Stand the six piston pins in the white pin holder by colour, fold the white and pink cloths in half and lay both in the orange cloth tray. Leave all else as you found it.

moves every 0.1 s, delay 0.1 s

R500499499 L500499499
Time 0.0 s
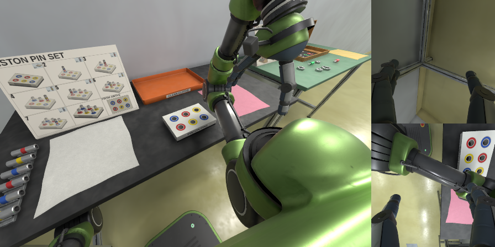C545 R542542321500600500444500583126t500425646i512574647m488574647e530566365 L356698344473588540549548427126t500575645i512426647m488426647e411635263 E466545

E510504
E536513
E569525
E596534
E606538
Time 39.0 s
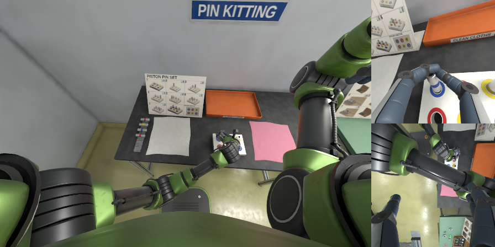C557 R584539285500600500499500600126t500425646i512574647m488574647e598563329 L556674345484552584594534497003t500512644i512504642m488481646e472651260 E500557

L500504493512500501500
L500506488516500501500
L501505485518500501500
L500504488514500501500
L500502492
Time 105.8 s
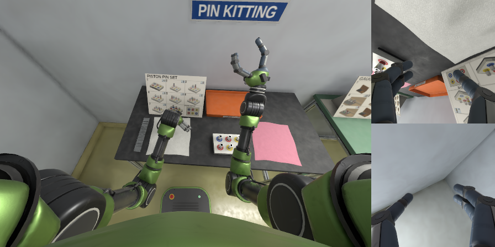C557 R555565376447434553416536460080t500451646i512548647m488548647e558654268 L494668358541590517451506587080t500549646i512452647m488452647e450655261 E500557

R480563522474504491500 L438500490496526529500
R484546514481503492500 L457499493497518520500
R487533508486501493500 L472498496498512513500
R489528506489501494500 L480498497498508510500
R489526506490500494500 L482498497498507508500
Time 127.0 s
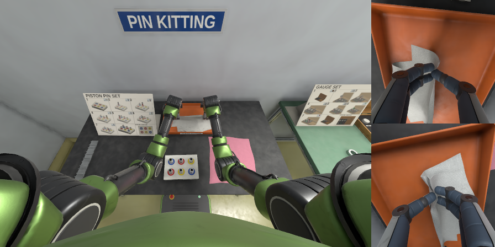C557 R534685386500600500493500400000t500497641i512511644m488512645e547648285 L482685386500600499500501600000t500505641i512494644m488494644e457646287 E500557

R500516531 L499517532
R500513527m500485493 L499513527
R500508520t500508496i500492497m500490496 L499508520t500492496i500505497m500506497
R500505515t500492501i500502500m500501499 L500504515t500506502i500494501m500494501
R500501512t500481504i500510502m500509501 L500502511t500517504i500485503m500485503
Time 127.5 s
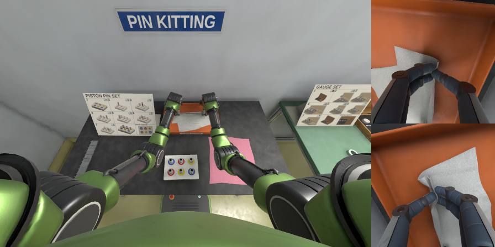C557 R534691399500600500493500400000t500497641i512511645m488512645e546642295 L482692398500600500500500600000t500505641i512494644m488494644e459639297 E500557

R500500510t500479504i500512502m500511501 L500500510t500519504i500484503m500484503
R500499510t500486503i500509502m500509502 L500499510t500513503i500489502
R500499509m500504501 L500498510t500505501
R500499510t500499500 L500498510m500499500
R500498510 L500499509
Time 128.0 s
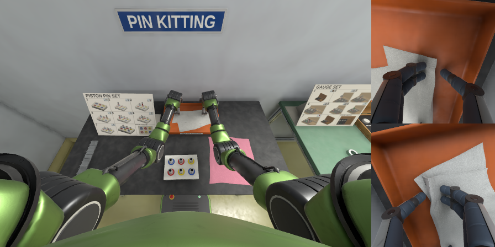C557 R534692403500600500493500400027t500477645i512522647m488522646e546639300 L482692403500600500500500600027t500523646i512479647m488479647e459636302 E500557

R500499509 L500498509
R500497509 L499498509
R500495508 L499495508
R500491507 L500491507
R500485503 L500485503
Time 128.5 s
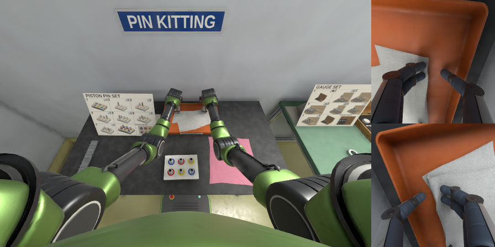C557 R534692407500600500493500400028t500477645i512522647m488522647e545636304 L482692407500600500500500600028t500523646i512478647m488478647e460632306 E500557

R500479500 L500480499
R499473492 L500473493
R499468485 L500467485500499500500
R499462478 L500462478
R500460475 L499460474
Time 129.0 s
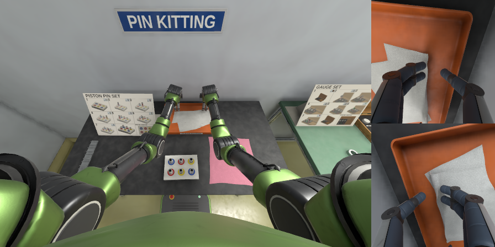C557 R534684407500600501493501400028t500477645i512522647m488522647e545636303 L482684407500600500500500600028t500523646i512478647m488478647e460633305 E500557

R500465476 L499465477
R500473481 L500473482
R500484488 L500484489
L500492494
hold
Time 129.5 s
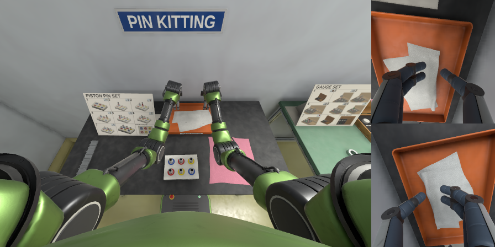C557 R534671400500600501493501400028t500477645i512522647m488522647e546640299 L482671399500600500499500600028t500523646i512478647m488478647e459637301 E500557

hold
hold
hold
hold
R499503495500503500500t500505500i500495500m500495500 L502504495t500494500i500505500m500506500
R499509488500507500500 L504509490500501500500
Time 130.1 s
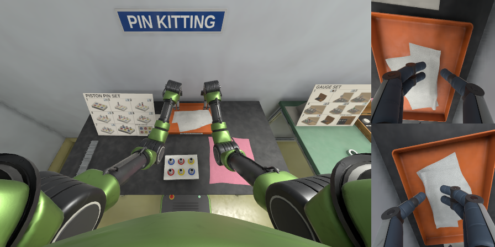C557 R534670399500600500493500400028t500477645i512522647m488522647e546640299 L482671399500600500499500600028t500523646i512478647m488478647e459637300 E500557

R500520477500513500500t500505500i500495500m500495500 L509520480500502500500t500494500i500505500m500506500
R500529468500519500500t500502499i500498499m500498499 L512528473500503500500t500498499i500501499m500502499
R501534465500521500500t500508497i500493498m500494498 L513534470t500493497i500505498m500505498
R501535468500519500500t500502499i500498499m500498499 L513534472500502500500t500499500i500502500m500501500
R500533476500514500500t500507498i500494499m500495499 L509533479
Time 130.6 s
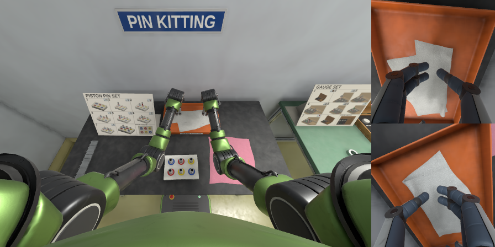C557 R534680389500600500473500404012t500485644i512514646m488515645e545645291 L486680391500600500502500600012t500514644i512484645m488486646e459642293 E500557

R500530485t500510496i500492497m500492497 L506531487
R500526493500504500500 L502527494500501500500
R500522496t500494503i500504502m500504502 L501522497
R500515498 L500514498
L500507498
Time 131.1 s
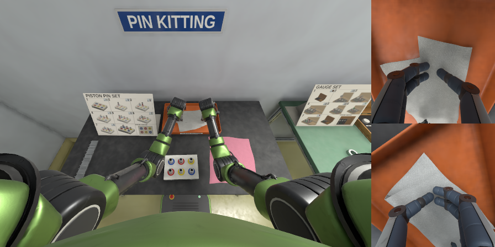C557 R534691385500600500463500407000t500493641i512508644m488509644e546648284 L488691387500600500503500600014t500516646i512485646m488485647e459645288 E500557

R502502499500499500500i500503501 L502502495501498499500
R504500500500497500500 L505500492501495500500
R507499500500496500500 L508499488500493500500
R509499500500495500500 L511499486500492500500
R509499499500495500500 L511499485500492500500
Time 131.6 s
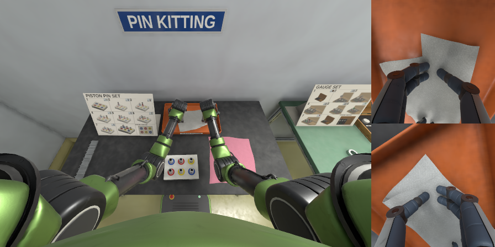C557 R536693385500600500466500406013t500484645i512515647m488515646e546648284 L490693384500600500498500600014t500516646i512485646m488485647e459646286 E500557

R508499499500496500500 L510500486500493500500
R505499499500497500500 L506499490500495500500
hold
hold
hold
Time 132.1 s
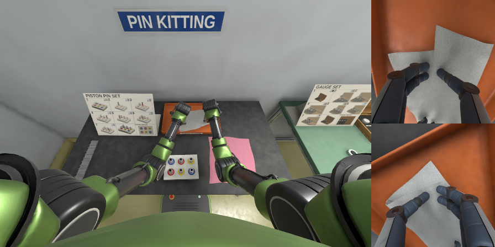C557 R538693385500600500471500404013t500484645i512515647m488515646e547649284 L493693380500600500490500600014t500516646i512485646m488485647e460647284 E500557

hold
R497496499500501500500 L497496503500502500500
R494493499500503500500 L493493508500505500500
R490493499500505500500 L489493514500508500500
R488496498500507500500 L486496517500511500500
R490501498 L488502514500509500500
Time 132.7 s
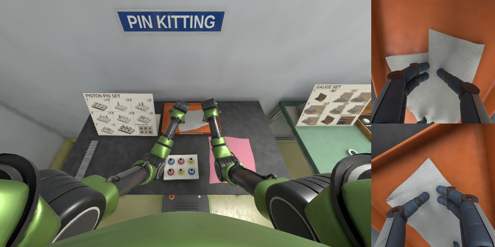C557 R536691385500600500467500406013t500484645i512515647m488515646e547648284 L491691383500600500496500600014t500516646i512485646m488485647e460646285 E500557

R493506498500504500500 L491506509500506500500
R497506499 L496506504
L499503501
R502501499501499500500 L502501496501498500500
R504499499501497500500 L505500492501496500500
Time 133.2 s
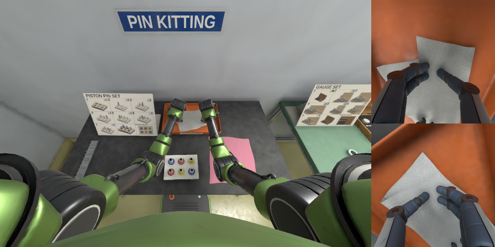C557 R534693385500600499463499407013t500484645i512515647m488515646e546648284 L488693387500600500503500600014t500516646i512485646m488485647e459645288 E500557

R507499500500496500500 L508500488500494500500
R508499500500495500500 L510500486500493500500
R509500500500495500500 L510500486500492500500
R508500499500496500500 L509500487500493500500
R505500499500497500500 L506500490500495500500
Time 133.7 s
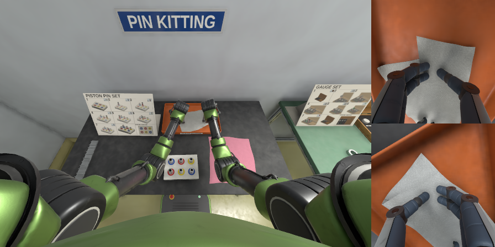C557 R537693385500600500469500405013t500484645i512515647m488515646e547648284 L492693382500600500494500600014t500516646i512485646m488485647e460646285 E500557

Lt500501500i500500501
Lm500499500
hold
hold
R499499500500502500500 L499500503500501500500
R497499500500504500500 L497500508500503499500
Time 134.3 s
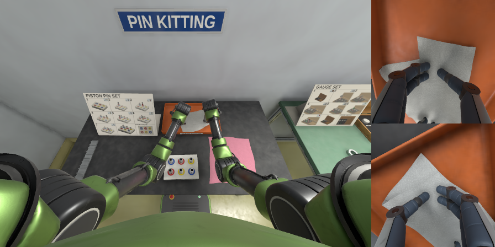C557 R538693385500600500470500405013t500484645i512515647m488515646e547648284 L493693381500600500491500600014t500517646i512486647m488485646e460647284 E500557

R495499501500507500500i500501500 L496500513500504499500i500498500
R494499502500508500500 L494500517500505500500
R493499502500509500500 L494500518500506500500
R493499501501509499500 L494500519500507500500
R493500501501509500500 L494500519501507500500
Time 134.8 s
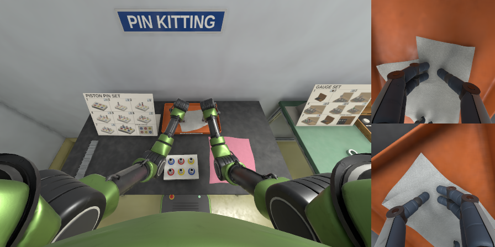C557 R536693386500600500461499408014t500484645i512515647m488515646e546648285 L491693386500600499497501600015t500516645i512484646m488485646e460645288 E500557

R494500501500509500500 L494500518501507500500
R494499501500509500500 L494500517501506500500m500501500
R495499501500508500500 L495500515500505500500
R496499501
L498499505t500499500i500500501
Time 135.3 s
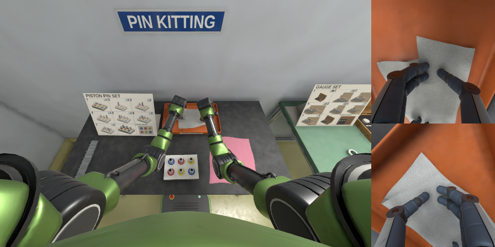C557 R534693386500600500450500413014t500484645i512515646m488515646e545647287 L489693394500600500506500600015t500516645i512484646m488485646e460641294 E500557

R499493499 L499494501
R500487498i500499500 L499487499501499499500
R501478499500498500500i500499500 L497479499502494498500t500501500
R503474499500497500500 L493475499504487497500i500501499
R505476498500494500500i500501500 L489478500506478496500
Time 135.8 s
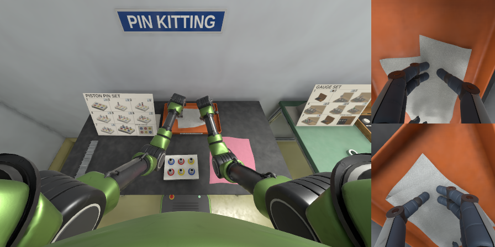C557 R534689386500600500450500413013t500484645i512515646m488515646e544646287 L488689394501600501503499600014t500516645i512484647m488485646e460641294 E500557

R507481498500492500500i500501500 L485484500507471494500
R508486498500491500500 L483490500508466493500
R508488498500490500500 L482492500509464493500
R509490498500490500500 L482494500509463493500
R509490498500490500500 L482494500509463493500
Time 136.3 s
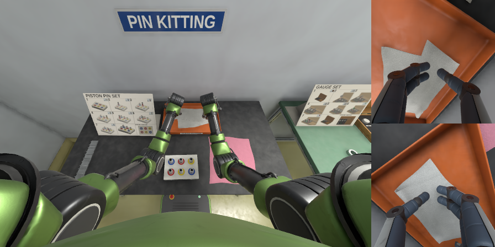C557 R536682386500600500460500408014t500484645i512515646m488515646e546647287 L482684395507599513462491592014t500516645i512485646m488486646e459643291 E500557

R509490498500490500500 L482493500510463493500
R508489498500490500500 L483494500509465493500
R507491498500492500500 L485495500508470494500
R505493499500494500500 L489495500506477496500
R503496499 L493497500504486498500
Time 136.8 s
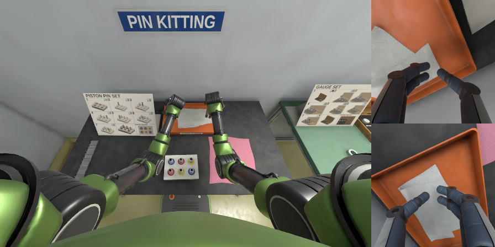C557 R540678386500600500472500404014t500484645i512515646m488515646e547647287 L476682396507596528423487563014t500516645i512485646m488486646e458645288 E500557

R501498499500498500500 L497498500502493499500
hold
R500499499
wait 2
L499506497
L499514495
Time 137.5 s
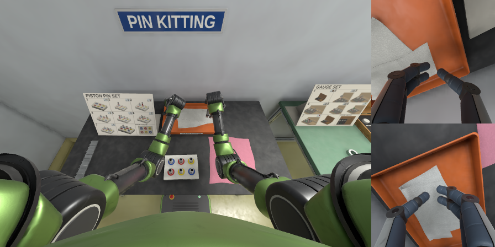C557 R540678386500600500475500403014t500484645i512515646m488515646e548647287 L475681396505595531418487555014t500516645i512485646m488486646e458645288 E500557

L498522493500499500500
L499526492
L499525493
L499521495
L500513498
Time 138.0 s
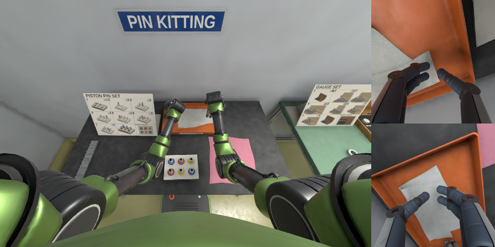C557 R540678386500600500475500403014t500484645i512515646m488515646e548647287 L474688394505595531417487554014t500516645i512485646m488486646e458646286 E500557

L500506498
L501501495500499500500
L503500490500497500500
L504500485500495500500i500498501
L505500482500494500500
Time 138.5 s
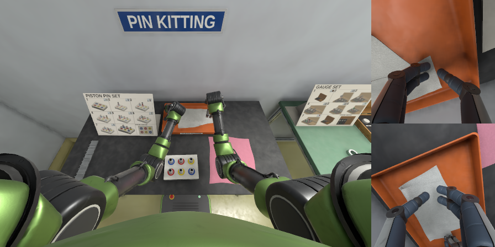C557 R540678386500600500475500403014t500484645i512515646m488515646e548647287 L475692393505595531417487554014t500516645i512487646m488486646e458647284 E500557

L506500480500494500500
L507500480500494500500i500497501
L507500481499494500500
R500499499 L506500484500495500500
L504500489i500497502
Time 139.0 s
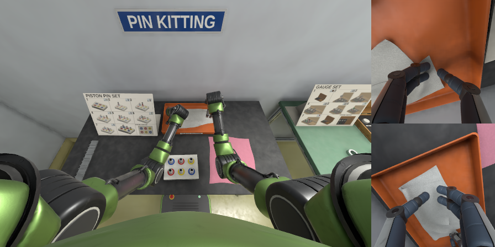C557 R540678386500600500475500403014t500484645i512515646m488515646e548647287 L477692386502595531412487546014t500516645i512486646m488486646e458649280 E500557

L502500493500498500500
L500500497i500496502
hold
hold
L502501495500499500500
L505500489500497500500i500495501
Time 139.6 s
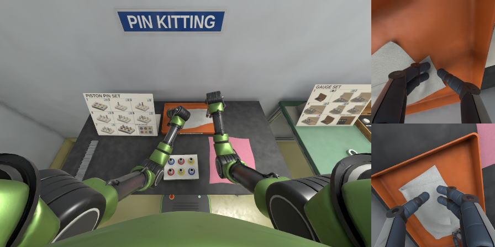C557 R540678386500600500475500403014t500484645i512515646m488515646e548647287 L478692383501595531411487544014t500516645i512486647m488486646e458649279 E500557

L508500484500495500500
L510500482500494500500
L510500481500494500500
L510500481500494500500
L509500483500494500500
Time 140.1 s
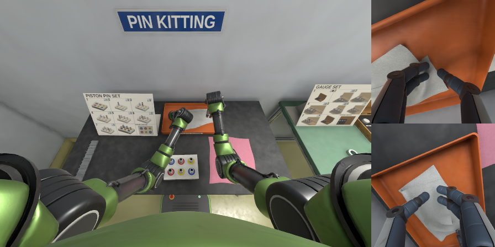C557 R540678386500600500475500403014t500484645i512515646m488515646e548647287 L480692378500595531409487539015t500516645i512484647m488486646e459650276 E500557

L508500485500494500500
L506500489i500497502
hold
L501500497
Li500497501
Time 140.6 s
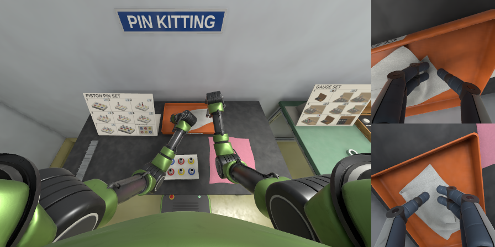C557 R540678386500600500475500403014t500484645i512515646m488515646e548647287 L484692373497595531406487532015t500516645i512484647m488486646e460650274 E500557

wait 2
R498503499500499502500 L500501500496500500500
R496508499500499504500 L500501501492500500500
R494514500501498507500 L499501502487500500500i500497501
R493518501501498509500 L499502503483500499500
R492520501501497510500 L499503503481500499500
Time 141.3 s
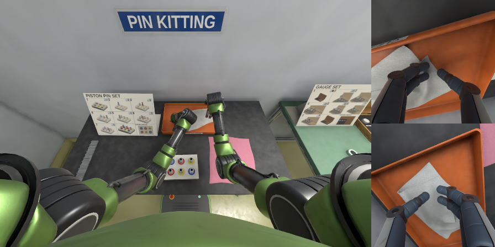C557 R539680386496600500476499403014t500484645i512515646m488515646e548647286 L484692373497597524406489532015t500516645i512485647m488486646e461649278 E500557

R491520500501497510500 L500503503480500499500
R492521500500497509500 L499502502483500500500i500498501
R494520500500498507500 L499502501486500500500m500499500
R496519500500499505500
R498516499 L499501499495500500500
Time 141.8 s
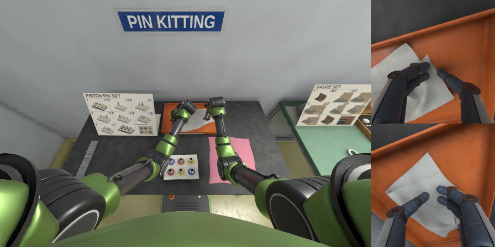C557 R536689386484599500480496402014t500484645i512515646m488515646e550648284 L484693373498600500406498534014t500516645i512485647m488486646e464643289 E500557

Lm500498501
R500505499 Li500498500
R504501501501500499500
R508500503501499498500 Li500499500
R512499504501499497500 Lm500497502
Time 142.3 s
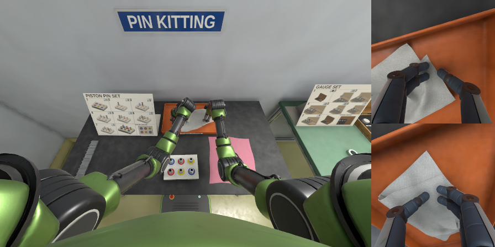C557 R536693387481598500480496402014t500484645i512515646m488515646e550649284 L484693373498600495406500534015t500516645i512484647m488486646e465642291 E500557

R515500505500498497500
R517500506500498497500i500499500
R517499506500498497500 Li500501500
R516499506500499497500 Lm500497502
R514499505500499497500 Lm500496502
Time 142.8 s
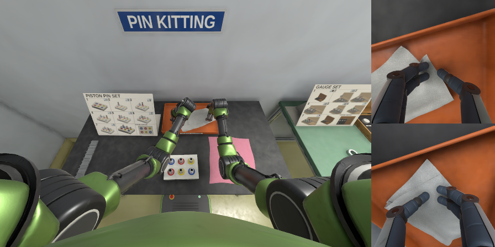C557 R542693389485599500482497402014t500484645i512515646m488515646e552648286 L484693373498600495406500534015t500516645i512484647m488486646e465642291 E500557

R510500503
hold
hold
Lm500495501
hold
hold
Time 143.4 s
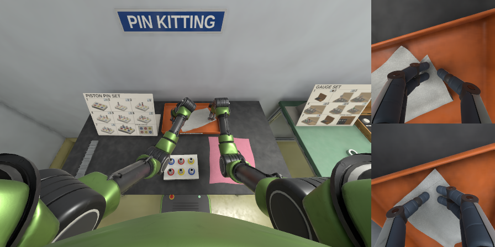C557 R546693391488599500483498401013t500484645i512515646m488515646e552647287 L484693373498600495406500534015t500516645i512484647m488485646e465642291 E500557

R498499497501502499500 L497501503500503500500
R497499495501505499500 L494501506500505500500m500496502
R495500492501508500500 L491501510501508500500
R493500491500510500500 L489501513501510500500
R492500490500511500500i500501500 L487501515501511500500
R491499490500511500500 L486501515500512500500m500500501
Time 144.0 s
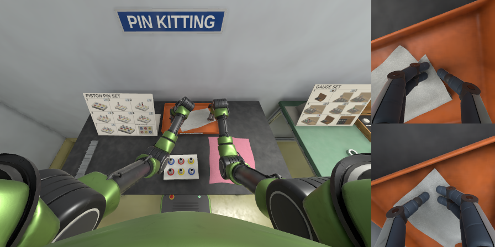C557 R544693389488599501476498403013t500484645i512514646m488515646e552648285 L482693376498600496409500541016t500516645i512484647m488482647e464642292 E500557

R489500489500511500500 L486501515500512500500
R489500489500511500500i500501501 L486501515500512500500m500501500
R488500489500512500500 L487501515501512501500m500502500
R488500489500512500500 L487501515501511501500
R489500490500511500500 L488501514501511500500m500502500
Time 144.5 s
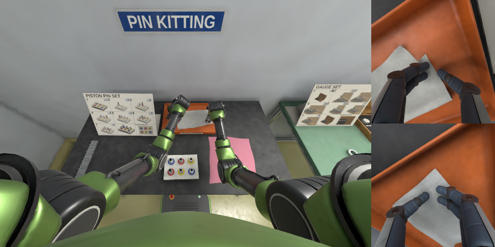C557 R541693385488599503461498408013t500484645i512514646m488515646e550650282 L477693382498600495416501555016t500516645i512484647m488483647e462641294 E500557

R490500491500509500500 L489501512501509500500
R493500494500506500500i500502500 L492501508
R496499496 L495500504m500501500
R498494498i500503501 L498496501
R499488499500499500500 L499490500501501500500
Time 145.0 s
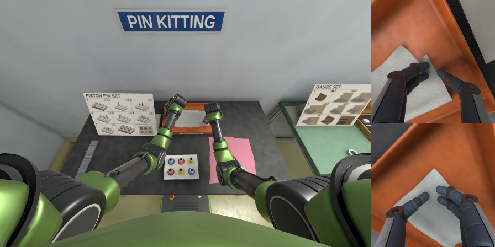C557 R537693382489599505451498413013t500484645i512514646m488515646e549650280 L473693387498600496423500563015t500516645i512484647m488484647e461640295 E500557

R501478499500496498500 L499482499505500499500m500501500
R502471498499491496500i500499500 L498477498511499497500
R503467497498485493500 L496478496519498495500
R504469496498480491500 L494482494525497493500
R504475496498481492500 L494487494523498493500
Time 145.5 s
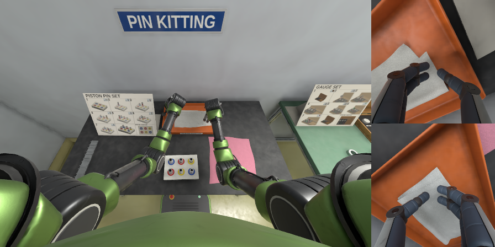C557 R538685381492600503458499409014t500484645i512516647m488515646e548650280 L473687386500600506422496563015t500516645i512485647m488485647e459644290 E500557

R503482497499485494500 L496491495519498495500
R502489498499491496500 L498495497511499497500
hold
R501498499500498499500
hold
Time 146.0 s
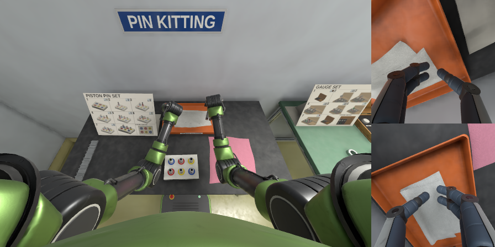C557 R539678381500600500475500403014t500484645i512515647m488515646e548649282 L472683386506596529420487559015t500516645i512485647m488485647e455650279 E500557

R500499499
hold
hold
L500505498501499500500
L500511497501498500500
L501517495
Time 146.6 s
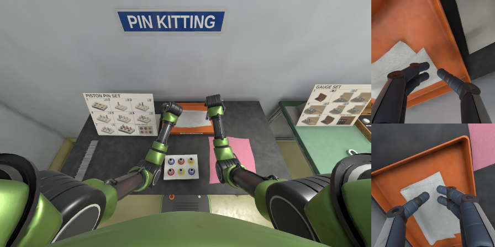C557 R539678381500600500476500403014t500484645i512515647m488515646e548649282 L472684386506595530420487559015t500516645i512485647m488485647e455650278 E500557

L501520495501498500500
L501519496
L500516497
L500510498500499499500
L500505498
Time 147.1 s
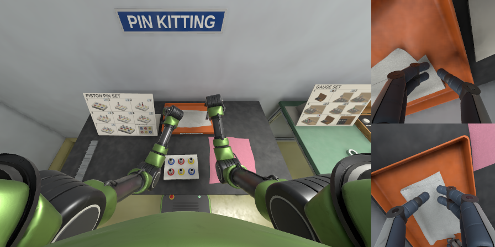C557 R539678381500600500476500403014t500484645i512515647m488515646e548649282 L472691385505595531419486557015t500516645i512485647m488485647e455651276 E500557

L500501495500498500500
L500501490500497500500
L501500486500496500500
L502500483500496500500
L502500481500495500500
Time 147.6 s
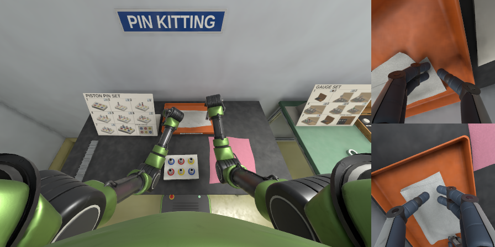C557 R539678381500600500476500403014t500484645i512515647m488515646e548649282 L472692382505595531417486554014t500516645i512487646m488485647e454651275 E500557

L503500481500495500500
L503500482500495500500i500497501
L502500485500496500500
L501500489500497500500
L500499493i500497501
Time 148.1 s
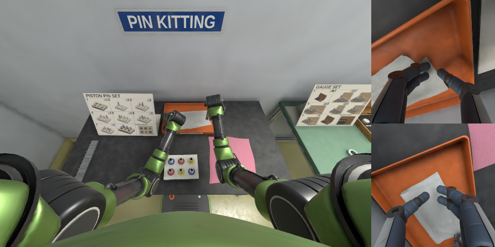C557 R539678381500600500476500403014t500484645i512515647m488515646e548649282 L473692376503595531414486549014t500516645i512486646m488485647e454653270 E500557

L500494496
L500487499499501500500i500496502
R499498499500499500500 L502479502498506501500i500498501
R498497499 L504473504495513503500i500501500
R497496499500498500500 L507474506492522504500i500502499
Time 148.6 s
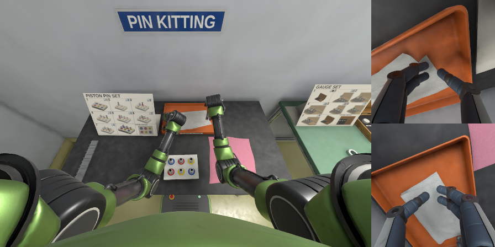C557 R539678381500600500477500403014t500484645i512515647m488515646e548649282 L473689374503595530414487549015t500516645i512483648m488485647e454653270 E500557

R496496499500498500500 L509477508490529505500
R496496499500497500500 L510480510488533506500
R496496499500497500500 L510482510488535507500
R496496499500497500500 L511483510488536507500
R496496499500497500500 L511484510488535506500
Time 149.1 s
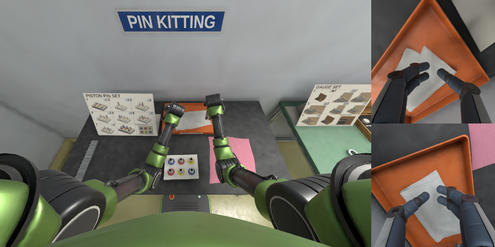C557 R538677381500600500480500402014t500484645i512515647m488515646e548649283 L477681377504599515439491579014t500516645i512485647m488485647e456650277 E500557

R496496499 L509486508490529505500
R497497499500498500500 L506489506493522504500
L503493503496514502500
L501496501498507501500
hold
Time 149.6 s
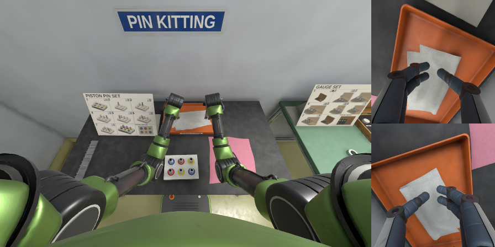C557 R537676381500600500483500401014t500484645i512515647m488515646e547649283 L480676380500600501473499596014t500516645i512485647m488485647e457647285 E500557

hold
R500499499
hold
R500500499500500501500 L501500498500497499500
R499501500500500502500 L503502496501493499500
R499504500500500503500 L505504493503486498500
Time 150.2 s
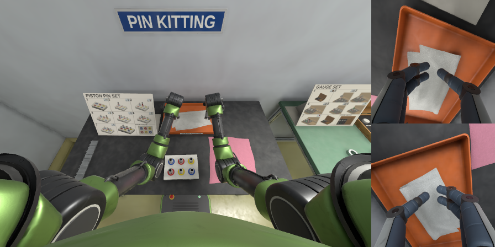C557 R537676381500600500483500401014t500484645i512515647m488515646e548649283 L480676380500600500475500597014t500516645i512485647m488485647e458646285 E500557

R498506501500501505500 L507507489506477496500
R498508501500501506500 L509508487508471495500
R497509502500501507500 L511510485508467495500
R497510502500501507500 L512510485508465495500
R497511502500501508500 L512511485508464494500
